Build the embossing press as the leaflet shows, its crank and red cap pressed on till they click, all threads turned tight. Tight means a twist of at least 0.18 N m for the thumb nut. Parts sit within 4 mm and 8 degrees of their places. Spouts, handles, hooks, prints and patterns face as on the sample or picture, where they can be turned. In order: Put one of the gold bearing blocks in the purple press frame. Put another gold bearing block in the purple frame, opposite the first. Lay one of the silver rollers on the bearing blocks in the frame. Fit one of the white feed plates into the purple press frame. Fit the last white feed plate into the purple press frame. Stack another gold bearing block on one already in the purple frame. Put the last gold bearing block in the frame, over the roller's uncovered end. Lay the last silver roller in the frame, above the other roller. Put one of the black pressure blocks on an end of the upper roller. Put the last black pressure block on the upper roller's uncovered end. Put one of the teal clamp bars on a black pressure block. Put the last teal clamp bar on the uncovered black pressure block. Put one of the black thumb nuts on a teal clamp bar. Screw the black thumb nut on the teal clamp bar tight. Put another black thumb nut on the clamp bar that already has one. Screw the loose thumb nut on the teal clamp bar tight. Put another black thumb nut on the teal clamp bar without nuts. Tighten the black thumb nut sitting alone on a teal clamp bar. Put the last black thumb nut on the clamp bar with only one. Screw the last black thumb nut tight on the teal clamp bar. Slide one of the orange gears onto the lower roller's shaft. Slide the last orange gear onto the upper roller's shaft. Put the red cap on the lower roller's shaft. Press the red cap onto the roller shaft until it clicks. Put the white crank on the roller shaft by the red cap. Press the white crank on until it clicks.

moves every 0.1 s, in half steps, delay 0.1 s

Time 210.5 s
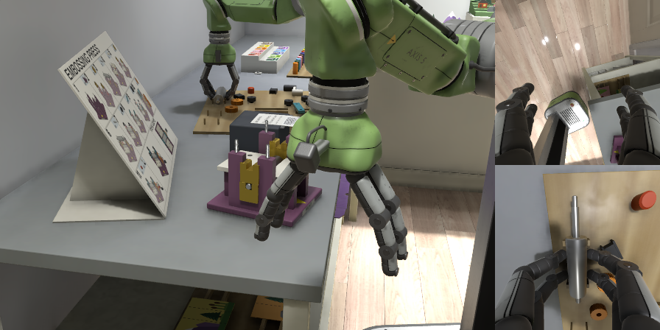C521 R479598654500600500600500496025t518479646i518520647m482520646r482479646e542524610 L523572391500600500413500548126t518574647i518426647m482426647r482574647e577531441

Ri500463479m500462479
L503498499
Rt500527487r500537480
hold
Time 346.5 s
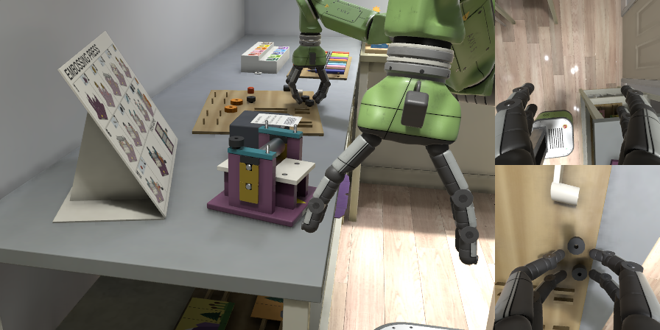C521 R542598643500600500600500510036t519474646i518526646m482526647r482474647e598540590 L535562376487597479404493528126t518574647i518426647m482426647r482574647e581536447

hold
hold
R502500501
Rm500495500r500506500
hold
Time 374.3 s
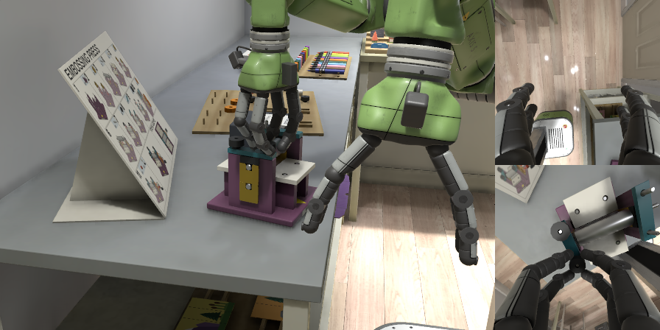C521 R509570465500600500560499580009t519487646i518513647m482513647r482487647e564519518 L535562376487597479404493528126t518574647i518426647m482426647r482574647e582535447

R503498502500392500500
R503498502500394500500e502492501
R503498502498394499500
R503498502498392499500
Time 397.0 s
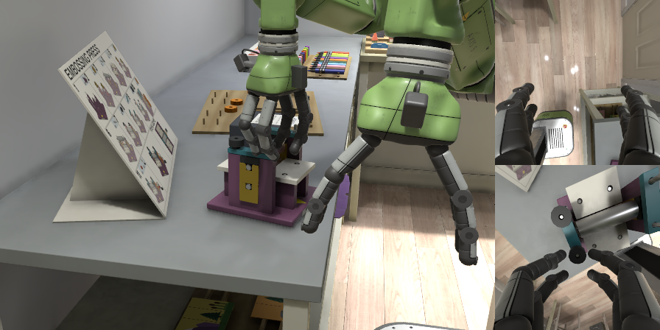C521 R512571462500600500571500571031t518476647i518523647m482523647r482477646e566520516 L535562376487597479404493528126t518574647i518426647m482426647r482574647e582535447

R502492504t500498500i500502500m500503500r500497500
R502480504
R502468520500498500500m500502500
R502462543
R503466569500496500500
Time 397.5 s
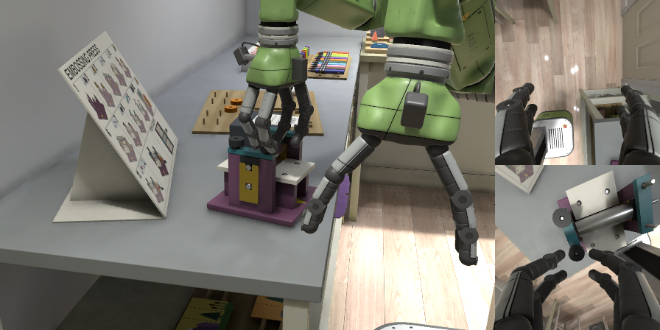C521 R511565466500600500570500571035t518474647i518525647m482526647r482474646e566520519 L535562376487597479404493528126t518574647i518426647m482426647r482574647e582535447

R502476594500494500500
R499486609501494498500e516502566
R499490614501494498500
R500492612503494499500
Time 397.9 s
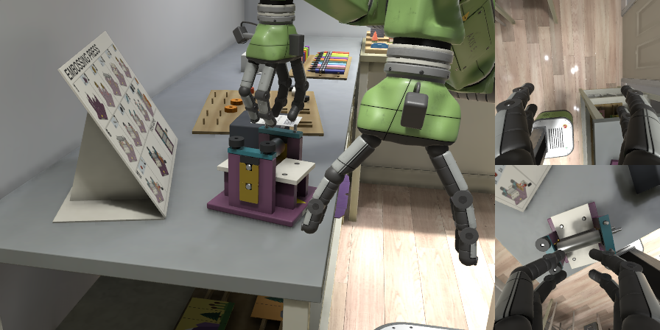C521 R511561485500600499567501574035t518474646i518525647m482526647r482474646e570521533 L535561376487597479404493528126t518574647i518426647m482426647r482574647e582534448

R500498612503494499500
R497496613503494499500
R496500612501494498500
R489500610501494498500
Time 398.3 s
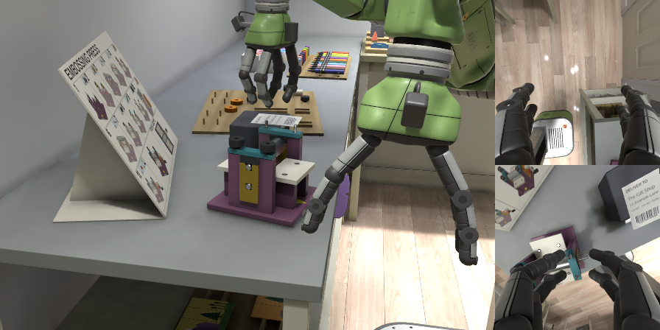C521 R510560512500600499563501577035t518474646i518525647m482526647r482474646e575523546 L535562376487597479404493528126t518574647i518426647m482426647r482574647e582534448

R483500609503494499500
R483500606503494499500
R488502605501494498500
R500504605500494500500
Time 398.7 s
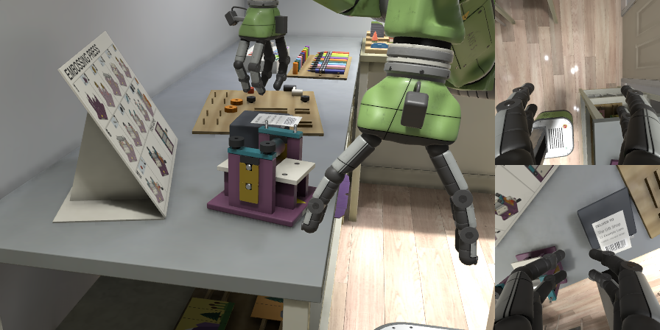C521 R506561535500600499560500580035t518474646i518525647m482526647r482474646e576522557 L535562376487597479404493528126t518574647i518426647m482426647r482574647e582534448

R513508606502494501500
R519510605502494501500e525514541
R515510607502494501500e515520537 Le498500499
R508510607503494499500e506518536 Le500496500
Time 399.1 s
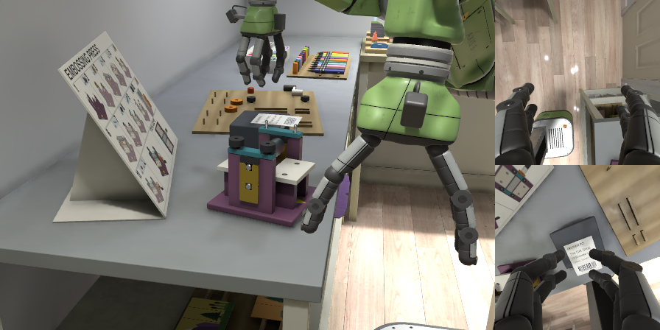C521 R508563555500600499557501582035t518474646i518525647m482526647r482474646e581525566 L535562376487597479404493528126t518574647i518426647m482426647r482574647e582534447

R502512609501494498500e497512536 Le500494500
R499512609501494498500
R498510611502494501500
R500510612502494501500
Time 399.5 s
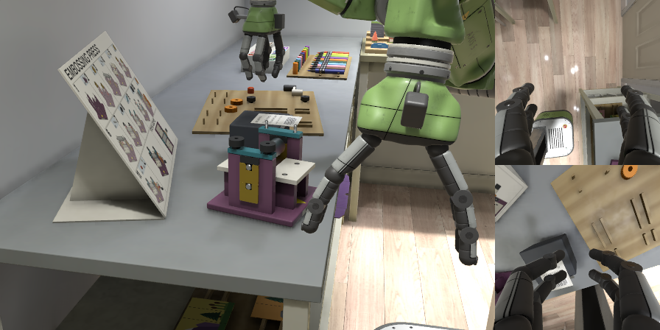C521 R508565582500600500552500585035t518474646i518525647m482526647r482474646e581527574 L535562376487597479404493528126t518574647i518426647m482426647r482574647e582534448

R501512610500494500500
R499512609500494500500
R499516609502494501500
R499524607502496501500
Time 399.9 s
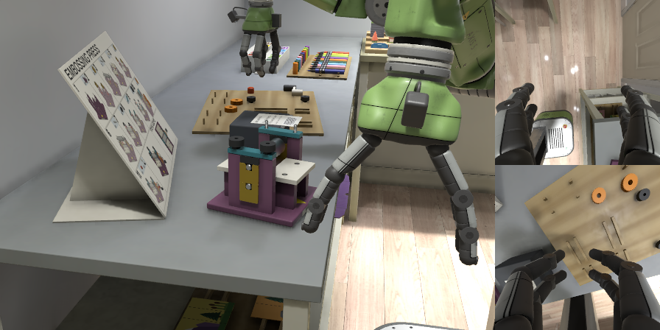C521 R507569606500600499548501588035t518474646i518525647m482526647r482474646e578526583 L535562376487597479404493528126t518574647i518426647m482426647r482574647e582534448

R500536600502496501500
R501542599502494501500
R499546598502494501500
R499546595502494501500
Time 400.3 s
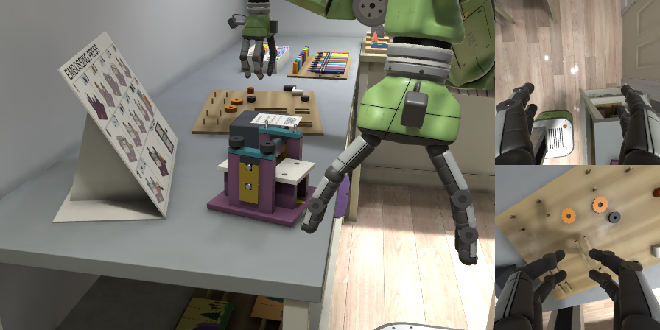C521 R507576626501600499545500589035t518474646i518525647m482526647r482474646e573528594 L535562376487597479404493528126t518574647i518426647m482426647r482574647e582534448

R499546591
R500538577502496504500
R500526554
R500514531502498501500
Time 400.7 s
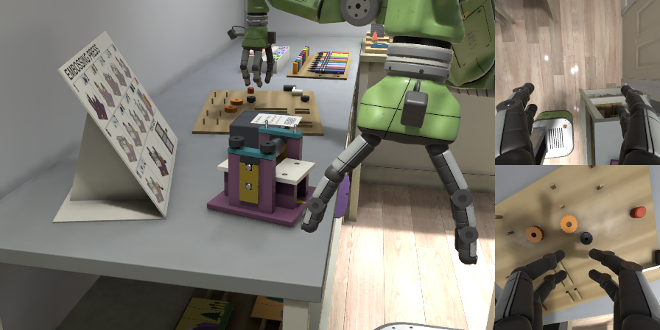C521 R506586645500600499542500591035t518474646i518525647m482526647r482474646e570529602 L535562377487597479404493528126t518574647i518426647m482426647r482574647e582534448

R501504510
hold
hold
hold
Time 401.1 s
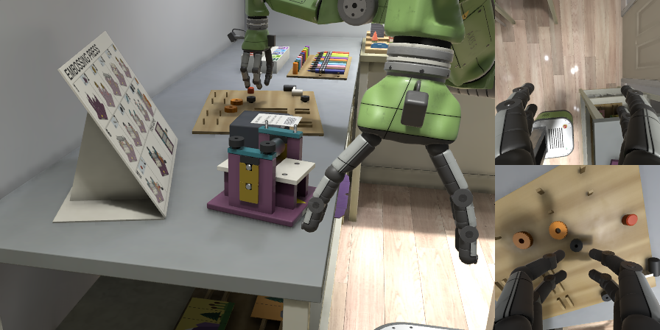C521 R506587646500600500541500591035t518474646i518525647m482526647r482474646e570529603 L535562376487597479404493528126t518574647i518426647m482426647r482574647e582534448

hold
hold
R499500497
hold
R501500498
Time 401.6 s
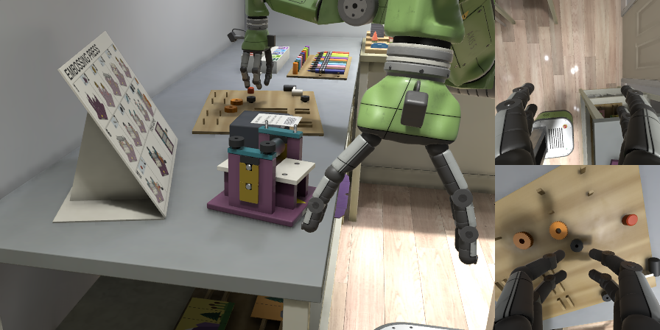C521 R506587646500600500541500591035t518474646i518525647m482526647r482474646e570529603 L535562376487597479404493528126t518574647i518426647m482426647r482574647e582534448

hold
hold
R503506499
R503516499
R503528502499500502500
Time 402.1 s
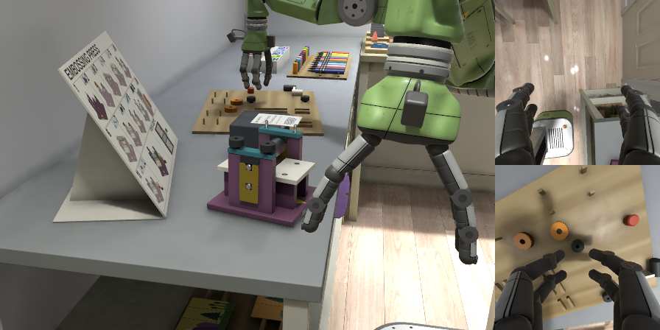C521 R506589646500600500541500591035t518474646i518525647m482526647r482474646e570530603 L535562376487597479404493528126t518574647i518426647m482426647r482574647e582534448

R503534502
R502536501
R502532501
R503520499
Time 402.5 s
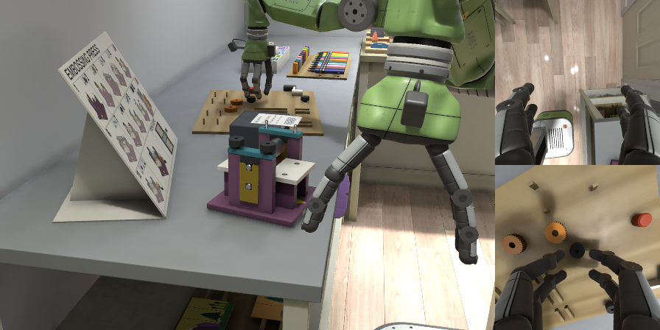C521 R506596646500600499541501591035t518474646i518525647m482526647r482474646e570533603 L535562376487597479404493528126t518574647i518426647m482426647r482574647e582534448

R503510499
hold
hold
R502500501
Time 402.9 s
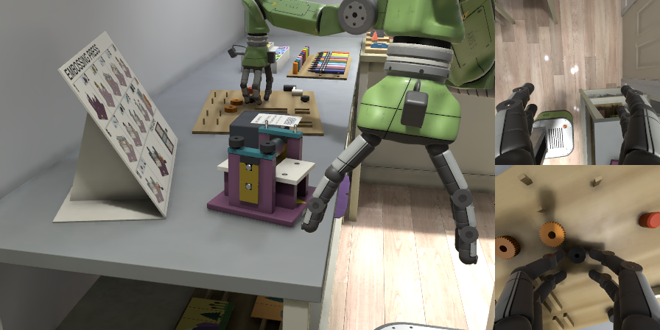C521 R506598646500600499541501591035t518474646i518525647m482526647r482474646e570534603 L535562376487597479404493528126t518574647i518426647m482426647r482574647e582534448

hold
Rt500508500i500494500
hold
hold
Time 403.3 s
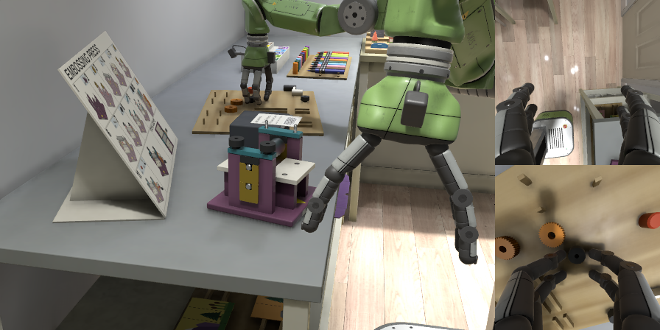C521 R506598646500600499541501591026t518480647i518522647m482526647r482474646e570534603 L535562376487597479404493528126t518574647i518426647m482426647r482574647e582534448

Ri500496500
Rt500502500i500495500
Ri500493499
Rt501504500i500493499
Rt501505499i500492498
Rt501506498i500492497
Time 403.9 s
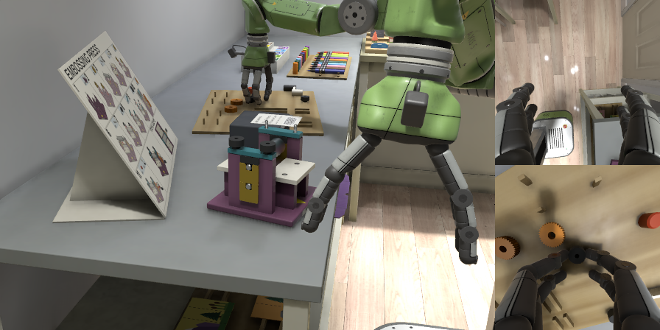C521 R506598646500600499541501591022t519481648i518519647m482526647r482474646e570534603 L535562376487597479404493528126t518574647i518426647m482426647r482574647e582534448

Rt500507497i500493498
hold
hold
R503484499
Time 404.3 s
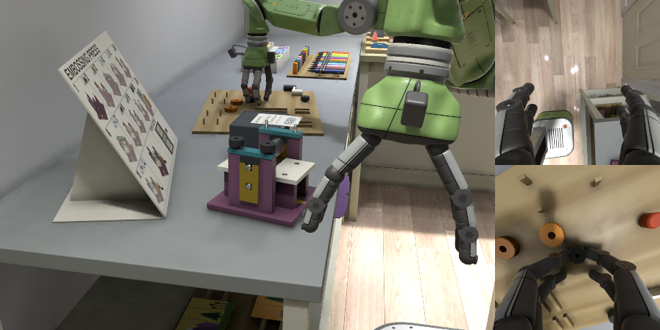C521 R506598646500600499541501591021t519482647i518519648m482526647r482474646e570534603 L535562376487597479404493528126t518574647i518426647m482426647r482574647e582534448

R502466497
R502446489500498500500
R503434476500494500500
R504434451500488500500
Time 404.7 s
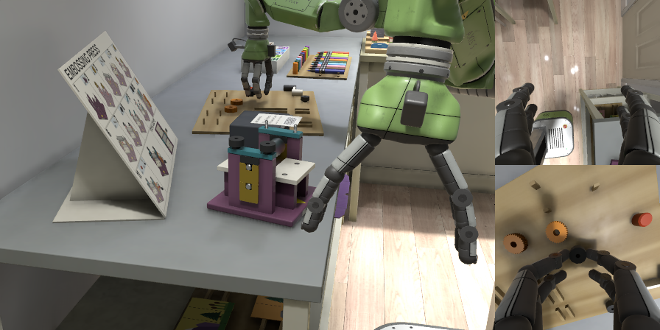C521 R506590645499600500540501592021t519482647i518520648m482526647r482474646e571531601 L535562377487597479404493528126t518574647i518426647m482426647r482574647e582534448

R505440426500484500500
R505446414501480498500
R506450408499476497500
R506454405498476499500e518470455 Le500502500
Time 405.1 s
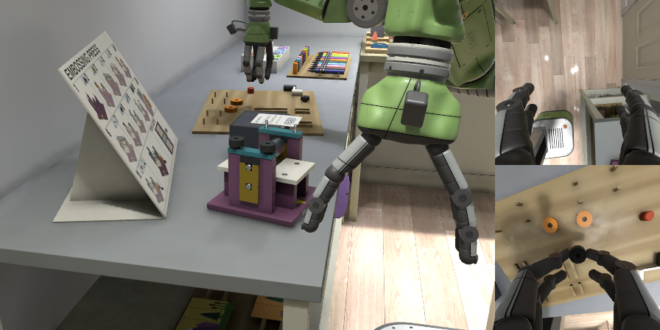C521 R507576626499600500525500597021t519482647i518520648m482526647r482474646e575528592 L535562376487597479404493528126t518574647i518426647m482426647r482574647e582534448

R504456404498476499500
R505462403498476499500
R506472401498476499500
R504480397498474499500
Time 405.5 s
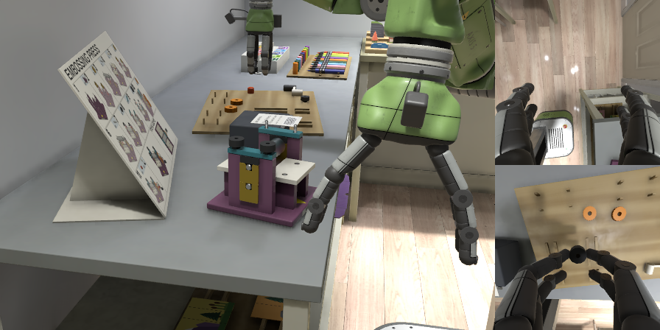C521 R508567605499600500508500600021t519482647i518520648m482526647r482474646e580523582 L535562376487597479404493528126t518574647i518426647m482426647r482574647e582534448

R499486397498474499500e504500463
R492488397498474499500e493506465
R486488398498476499500e486500466
R486488398498476499500e487492467
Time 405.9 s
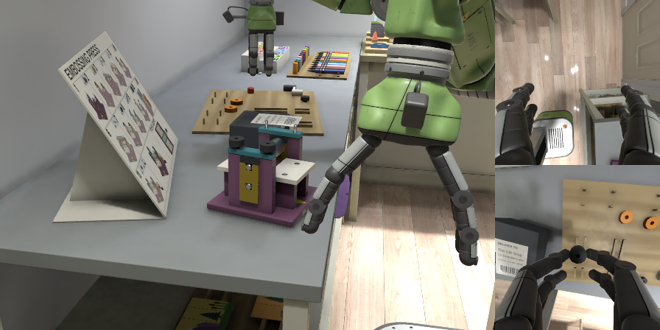C521 R506565585499600500491500600021t519482647i518520648m482526647r482474646e580524574 L535562376487597479404493528126t518574647i518426647m482426647r482574647e582534447

R489488398498474499500e488492465
R495488399497474501500
R498488398499474502500
R495488399500476500500
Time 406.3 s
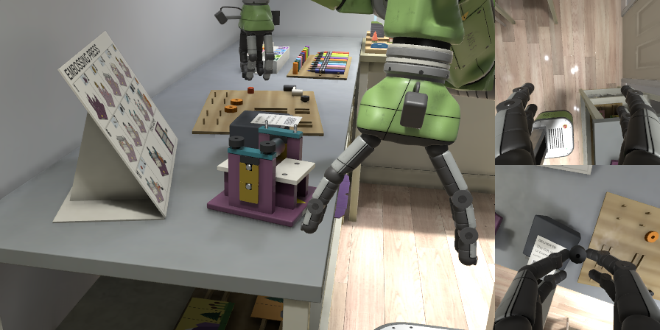C521 R504563562500600500472500596021t519482647i518520648m482526647r482474646e578522566 L535562376487597479404493528126t518574647i518426647m482426647r482574647e582534447

R490488401498476499500
R489490402497476501500
R496492402499476502500
R509498403499476502500
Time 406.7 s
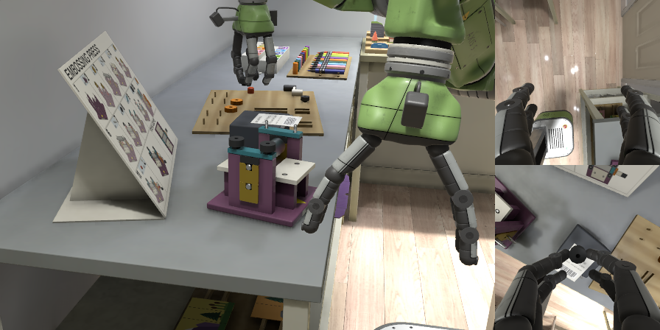C521 R502560537500600500452500588021t519482647i518520648m482526647r482474646e574519557 L535562376487597479404493528126t518574647i518426647m482426647r482574647e582534448

R523502404497476501500
R532504405497476501500
R533506406499476502500e508496460
R532508412500476500500e505496461
